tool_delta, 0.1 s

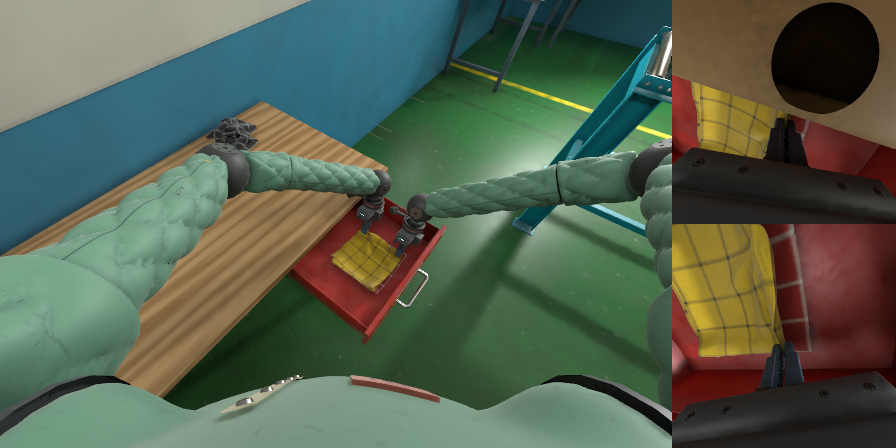R 222 881 494, -18 96 -21, 62 27 74, 4. L 106 883 591, -13 96 -24, 61 27 74, 3. Base. Head 0 54. Camera 1584, 0 82 57, 100 0 0

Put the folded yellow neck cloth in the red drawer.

R500504504500500500502 L500504504500500500497 B500500500 E500500
